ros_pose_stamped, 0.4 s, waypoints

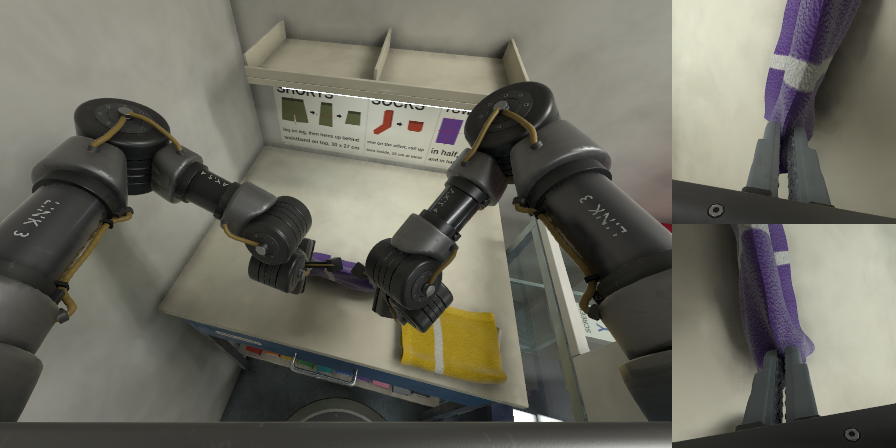R 427 -91 249, 58 20 -79, 81 -22 54, 5. L 469 66 249, 52 -14 -84, -81 22 -54, 8. Base. Head 0 52. Camera 126 0 832, 62 0 -78, 0 -100 0
right_pose: {position: {x: 0.4265, y: -0.0910, z: 0.2492}, orientation: {x: 0.721, y: 0.613, z: 0.300, w: 0.120}}
right_gripper: {position: 0.0046}
left_pose: {position: {x: 0.4689, y: 0.0662, z: 0.2488}, orientation: {x: -0.582, y: 0.763, z: -0.223, w: 0.170}}
left_gripper: {position: 0.0085}
base: {forward: 0.0000, left: 0.0000, turn_left: 0.000}
head: {pan: -0.001, tilt: 0.901}

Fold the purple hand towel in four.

right_pose: {position: {x: 0.3965, y: -0.0810, z: 0.2192}, orientation: {x: 0.744, y: 0.613, z: 0.258, w: 0.060}}
right_gripper: {position: 0.0000}
left_pose: {position: {x: 0.4389, y: 0.0763, z: 0.2188}, orientation: {x: -0.596, y: 0.776, z: -0.162, w: 0.127}}
left_gripper: {position: 0.0051}
